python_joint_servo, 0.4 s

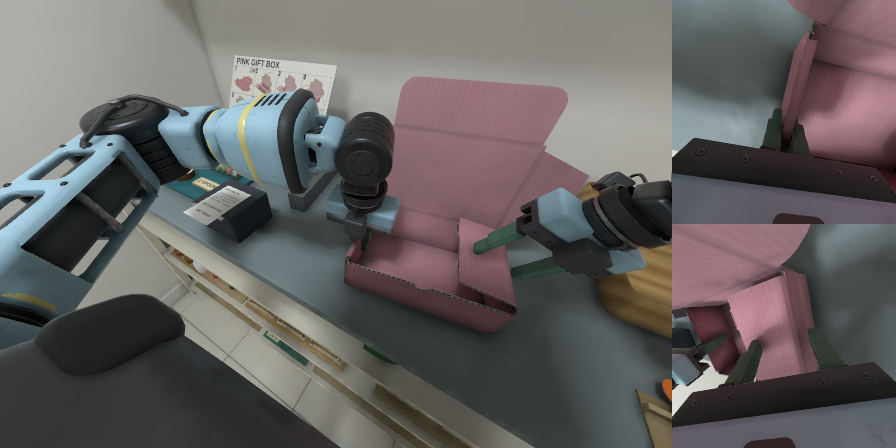R joints 123 39 -76 105 98 -77 63, 527 -92 92, 11 43 -90, 8 -90 -42, 65. L joints 131 35 -92 110 89 -90 80, 502 134 40, 13 2 -99, 9 -100 -1, 9. Torso joints 317. Base. Head 27 43. Camera 215 38 373, 65 34 -68, 46 -89 0
right.servo_j([2.141, 0.689, -1.330, 1.828, 1.707, -1.348, 1.094])
right.gripper.move(0.065)
left.servo_j([2.287, 0.611, -1.603, 1.918, 1.562, -1.562, 1.395])
left.gripper.move(0.009)
torso.move(0.317)
base.move(0.000, 0.000, 0.000)
head.move(0.479, 0.755)

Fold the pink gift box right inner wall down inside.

right.servo_j([2.228, 0.525, -1.477, 1.788, 1.570, -1.536, 1.183])
right.gripper.move(0.055)
left.servo_j([2.284, 0.605, -1.609, 1.914, 1.559, -1.564, 1.395])
left.gripper.move(0.004)
